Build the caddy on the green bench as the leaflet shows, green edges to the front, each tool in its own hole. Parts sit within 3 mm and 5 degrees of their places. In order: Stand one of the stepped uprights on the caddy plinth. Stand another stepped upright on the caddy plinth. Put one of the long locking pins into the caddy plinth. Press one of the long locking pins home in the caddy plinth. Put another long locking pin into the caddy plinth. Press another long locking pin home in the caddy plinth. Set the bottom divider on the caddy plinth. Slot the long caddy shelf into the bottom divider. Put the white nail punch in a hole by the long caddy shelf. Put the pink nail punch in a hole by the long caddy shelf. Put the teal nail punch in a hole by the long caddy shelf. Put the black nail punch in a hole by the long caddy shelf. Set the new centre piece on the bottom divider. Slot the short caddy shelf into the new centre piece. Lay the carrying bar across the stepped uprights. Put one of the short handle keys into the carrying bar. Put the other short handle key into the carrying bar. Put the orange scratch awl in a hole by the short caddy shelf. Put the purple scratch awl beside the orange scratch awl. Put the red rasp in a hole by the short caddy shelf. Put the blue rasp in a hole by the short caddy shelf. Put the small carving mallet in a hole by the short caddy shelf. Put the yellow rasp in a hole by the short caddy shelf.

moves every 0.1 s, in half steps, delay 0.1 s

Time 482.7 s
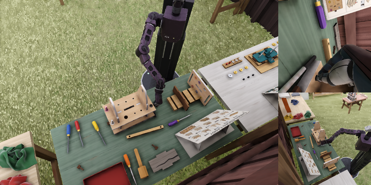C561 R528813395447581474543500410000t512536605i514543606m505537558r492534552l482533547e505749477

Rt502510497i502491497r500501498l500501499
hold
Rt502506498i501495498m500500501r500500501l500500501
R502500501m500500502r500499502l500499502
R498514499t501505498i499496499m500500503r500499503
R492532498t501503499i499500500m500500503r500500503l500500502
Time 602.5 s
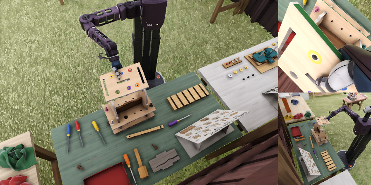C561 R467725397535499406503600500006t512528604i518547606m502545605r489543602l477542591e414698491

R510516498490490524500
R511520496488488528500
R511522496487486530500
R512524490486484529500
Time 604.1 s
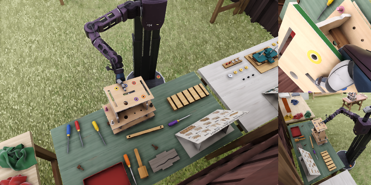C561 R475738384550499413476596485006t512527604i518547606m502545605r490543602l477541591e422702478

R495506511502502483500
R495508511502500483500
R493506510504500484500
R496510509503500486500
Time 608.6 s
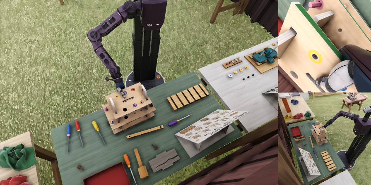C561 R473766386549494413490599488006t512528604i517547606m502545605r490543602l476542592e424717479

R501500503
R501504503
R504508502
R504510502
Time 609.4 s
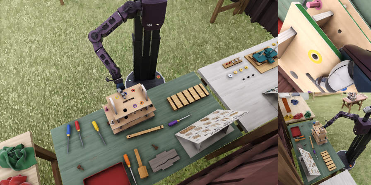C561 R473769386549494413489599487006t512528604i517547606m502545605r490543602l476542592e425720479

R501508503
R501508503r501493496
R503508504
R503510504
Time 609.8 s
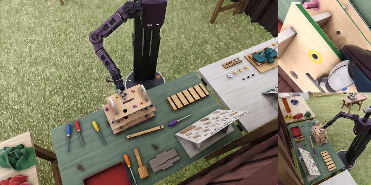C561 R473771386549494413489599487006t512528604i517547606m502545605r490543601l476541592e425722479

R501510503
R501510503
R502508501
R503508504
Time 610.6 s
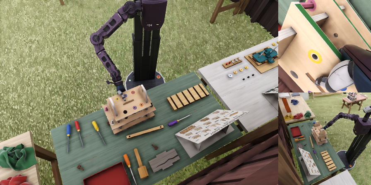C561 R473775386549493413489599487006t512527604i517547605m504545606r489543601l477541591e427724479

hold
hold
R502498501m501491495
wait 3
Rm500492496l499500500
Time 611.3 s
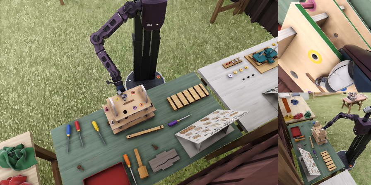C561 R473775386549494413489599487006t513527604i518547606m504545605r489543601l476541592e427724479

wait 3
Rt500526489i500486494m500494497r501496498
Rt500508498i500496499m500498500r500499500
Rt500499500i499501500m500501500r500501500l500501500
Rt500497500i499503500m500504500r500504500l500504500
Rt500496499i500506499m500507499r500504500l500506500
Rt500487499i500517499m500513499r500518500l500520500
Rt500490500i500514500m500513500r500515500
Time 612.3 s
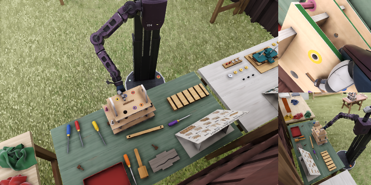C561 R473775386549493413489599487016t513523604i517552605m504551605r488547602l476546592e427724479

Rt500495500i501508500r501511500
Rr501505500l501507500
hold
R498500508
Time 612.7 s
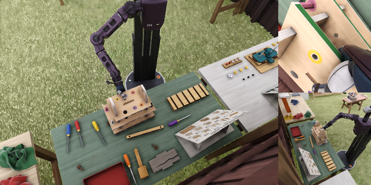C561 R473775386549493413490599487034t513515604i518563605m504562605r489562602l477564592e427724479

R487500531499500502500
R473498558
R461496583500500500500
R456494592
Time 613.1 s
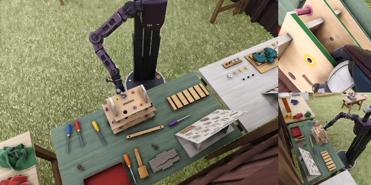C561 R469775394548494413489598487034t513516604i518563605m504562605r489563602l477565592e420723488

R462488581
R474484561
R488488532
hold
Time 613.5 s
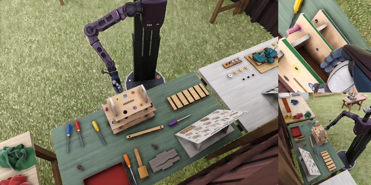C561 R462773409549494413489599487034t513516604i518563605m504562605r489563602l477565592e414719498

hold
hold
hold
hold
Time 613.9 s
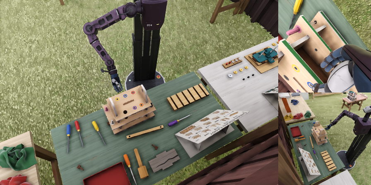C561 R462773409549494413489599487034t513516604i518563605m504562605r489563602l477565592e414719498

hold
R502500501
hold
R500500500
hold
R503500499
hold
R509496504504504502500
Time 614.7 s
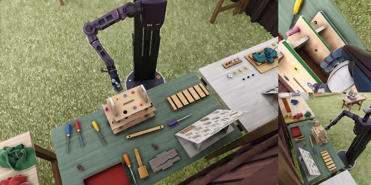C561 R461773409549494413489599487034t513516604i518563605m504562605r489563602l477565592e414719498

R515490510511508505500
R524484514519512512500
R531482518526516515500
R537480521530518517500
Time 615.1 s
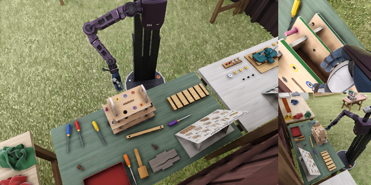C561 R465771411542506409482598499034t513516604i518563605m504562605r489563602l477565592e414716495

R538480521532518516500
R538480521531516513500
R538482521532518512500
R538482521532518512500
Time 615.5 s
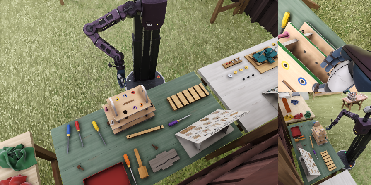C561 R471769415531527409475595520034t513516604i518563605m504562605r489563602l477565592e417716489

R541480521533518510500
R541480521533518510500
R544480520534516508500e538474438
R543480521535516506500e542434429
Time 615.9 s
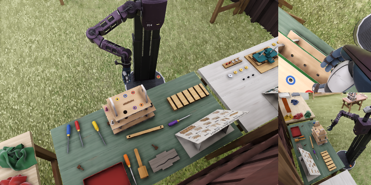C561 R479766420517552416472584547034t513516604i518563605m504562605r489563602l477565592e425715478

R541480521535518506500t500499500i500501500m500502500r500502500l500501500e547414429
R538480521535518506500e551420438
R540480522536516504500i500501500e550434449
R542482523535516502500t500497500i500503500m500503500r500503500l500503500
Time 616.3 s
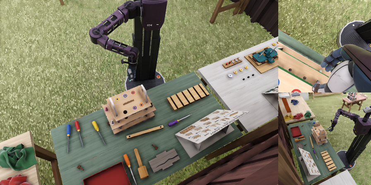C561 R485763424507569428475571566036t513515604i518564605m504564605r489565602l477566592e434700465

R544482524536516500500
R543484526536516500500e555452465
R543484526536514500500e553454470
R547484528537514498500e551468474
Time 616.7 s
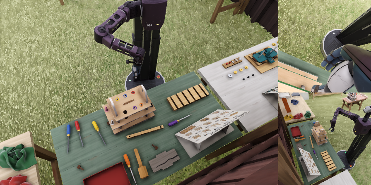C561 R494760430499586449483550585041t513513604i518567605m504567605r489567602l477569592e445691458

R547484530538512496500e547476479
R547486530537512494500e546480480
R548488533535510493500e544480484
R545488531532508494500e538484487
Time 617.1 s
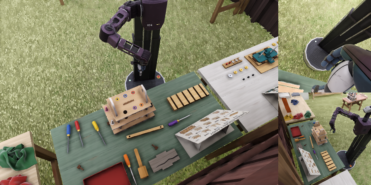C561 R504757437499596473492527596042t513512604i518567605m504567605r489567602l477569592e454687454

R538490526527506496500e532492489
R525494517518504496500e519496494
R513498511
hold
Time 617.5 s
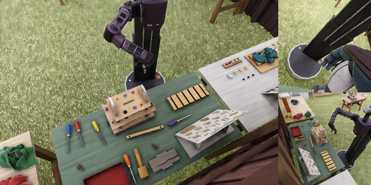C561 R509756441502599486496515599042t513512604i518567605m504567605r489567602l477569592e459685452

R501500503
hold
hold
B504497504
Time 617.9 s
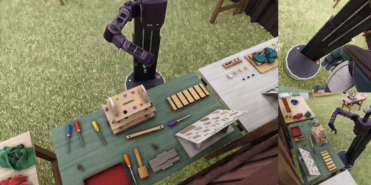C561 R509756441502599486496514599042t513512604i518567605m504567605r489567602l477569592e459685452

B512492510
B520486517
B528481523
B535477528
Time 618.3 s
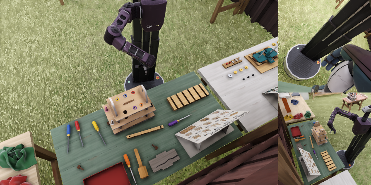C561 R510756433502599485491515598042t513512604i518567605m504567605r489567602l477569592e459685441

B541473534
B546470539
B551467542
B554465544
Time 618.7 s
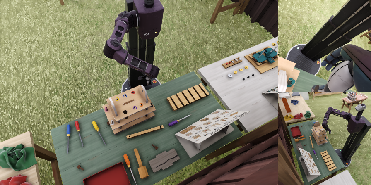C561 R513756410504599486480515597042t513512604i518567605m504567605r489567602l477569592e462685413

B557463547
B558463548
B559463548
B558464547
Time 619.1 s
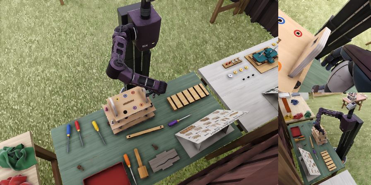C561 R523756379506599487465514592042t513512604i518567605m504567605r489567602l477569592e471685379

B555465545
B550467542
B547470539
B541473535
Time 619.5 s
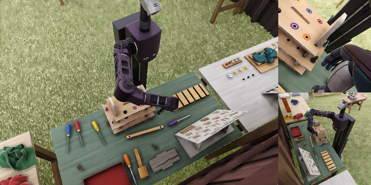C561 R533756359508599488455514588042t513512604i518567605m504567605r489567602l477569592e483685349

B535477529
B529481524
B521486517
B513491511
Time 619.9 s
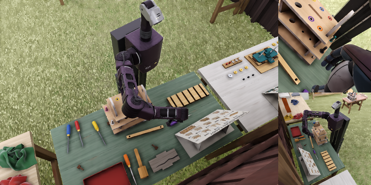C561 R541757346509599489448514584042t513512604i518567605m504567605r489567602l477569592e491685333

hold
hold
hold
hold
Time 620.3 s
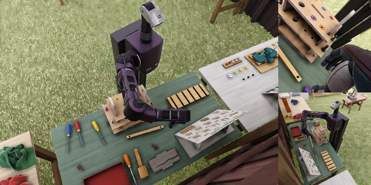C561 R541756346509599488448515584042t513512604i518567605m504567605r489567602l477569592e492685331

hold
R493526505500504500500e502498501
R482552513501510503500e496508498
R467578517501512503500e487528494
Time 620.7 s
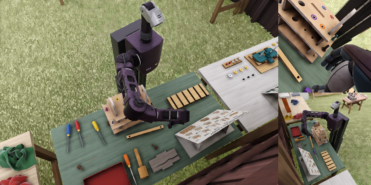C561 R540761347508599488450514585042t513512604i518567605m504567605r489567602l477569592e492686331

R458592513504512502500e480552490
R453602505505510503500e478564491
R452602498507506504500
R451602491507502504500
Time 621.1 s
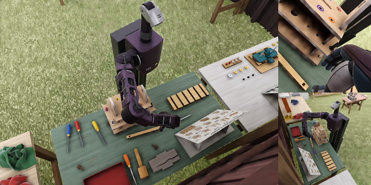C561 R531781348505600491456510589042t513512604i518567605m504567605r489567602l477569592e488697330

R453600487507500504500
R453600483506498505500e493566505
R454596479508496506500e502564510
R463582479507494504500e505558512
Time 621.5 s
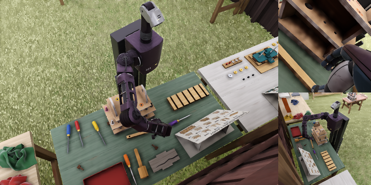C561 R521801344501600497455503589042t513512604i518567605m504567605r489567602l477569592e487711330

R474562485505494503500e505548512
R487534491e505528507
R496512498
hold
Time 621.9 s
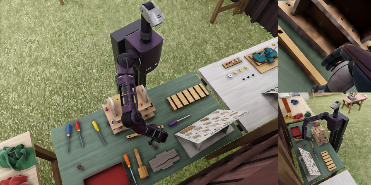C561 R517810342500600500452500588042t513512604i518567605m504567605r489567602l477569592e488718332

R501498503500500500500
hold
hold
R484518514
R469536527
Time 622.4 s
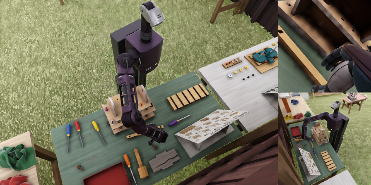C561 R517811342500600500452500588042t513512604i518567605m504567605r489567602l477569592e487719332

R462548532500498500500e471536508
R466546528
R478544518
R491536509
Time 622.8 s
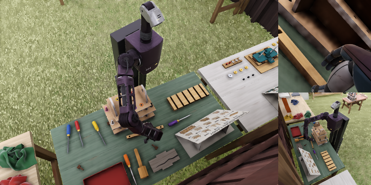C561 R510820347500600501451499587042t513512604i518567605m504567605r489567602l477569592e484726334

R500530504e500530513
R501526503e498528513
R501516503e498518508
R501506503
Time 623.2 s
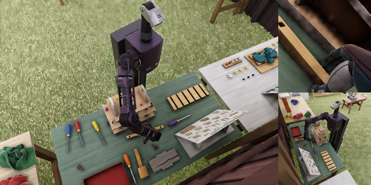C561 R510826348500600501451499587042t513512604i518567605m504567605r489567602l477569592e484731336

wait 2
Rt500506500i500495500m500495500r500495500l500497500
hold
Ri500495500m500495500r500495500
Rt500504500i500495500m500495500r500495500l500497500
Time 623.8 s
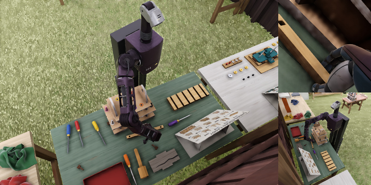C561 R510826348500600501451500587033t513517604i518562605m504562605r489563602l477566592e484731336

Ri500495500m500495500
Rt500503500i500495500m500495500r500496500l500497500
Rt500503500i500495500m500495500r500496500l500497500
Rt500503500i500495500m500495500r500496500l500497500
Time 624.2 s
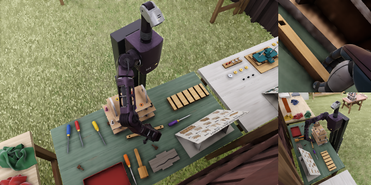C561 R510826348500600501451500587024t513520604i518556605m504556605r489558602l477563592e484731336

Rt500504500i500495500m500495500r500496500l500497500
Rt500499500i500495500m500494500r500496500l500496500
Ri500500499m500494500r500496500l500496500
Rm500494500r500496500l500495500
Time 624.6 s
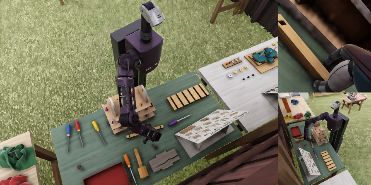C561 R510826348500600501451500587018t513520605i518552606m504550606r489553602l477559592e484731336

Rt500503500i500498500m500499500r500493500l500492500
Rt501517496i499490498m500497498r500493500l500489499
Rt503531489i499483495m500493496
Rt504537482i499480491m501490494
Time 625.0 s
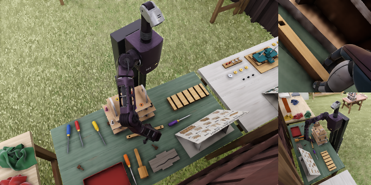C561 R510826348500600501451500587016t513521604i518551605m503548606r489546602l477548592e484731336

R499490502r501495498l500499500
R499474502t504536483i500478490m501487494r501494497l500498500
R501458503t502534483
R501450503i502476489r501496498
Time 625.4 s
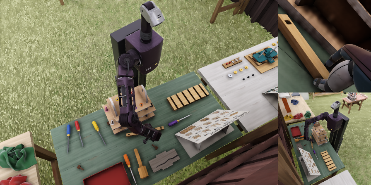C561 R510821348500600500451500587013t516524604i516551605m505548606r489544601l477545591e482728335

R501448503t500535483i501477490r501497499
R499454502
R501466503
R501482503
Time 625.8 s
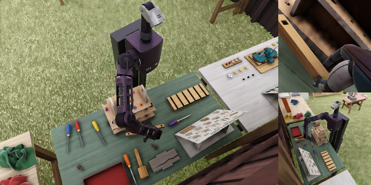C561 R509813348500600500451500587014t515523604i517551606m505548606r490544602l477544591e478722333

hold
hold
hold
R499490493500510500500
R497480483500522500500t499536482
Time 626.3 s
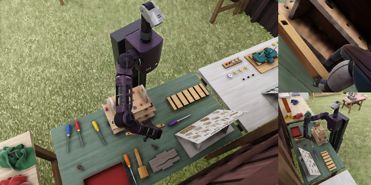C561 R510812348500600501452500588014t515523604i517551606m505548606r490544602l477544591e478721332

R496470473498532499500e470476494
R496466469499536497500
R496462467501540498500
R495462466501542498500
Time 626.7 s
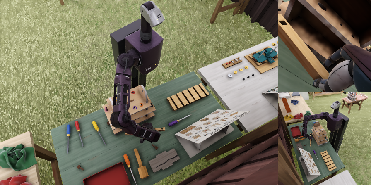C561 R509806342501600500472500596014t514523604i517550606m505548606r490545602l477544591e471717332

R495462466500540500500
R494462463498540499500
R496462464499540497500
R494462463499540497500e465478503
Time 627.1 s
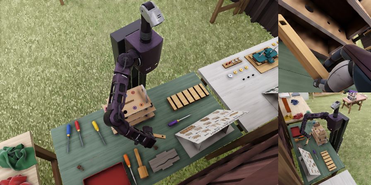C561 R508799334502600499501501600014t514523604i517550606m505548606r490545602l477544591e462713332

R494462463499540497500t499536483m499487493r501495498
R493460461498540499500
R495460462498540499500
R493460461500540500500
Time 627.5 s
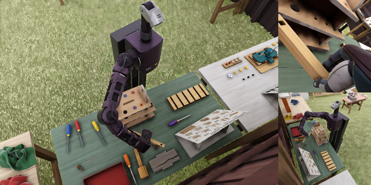C561 R506791326503600498528501596014t514523604i517550606m506548606r490545602l477544591e456709333

R494460459499540497500
R494458459499540497500
R492458458498540499500
R492458458498540499500
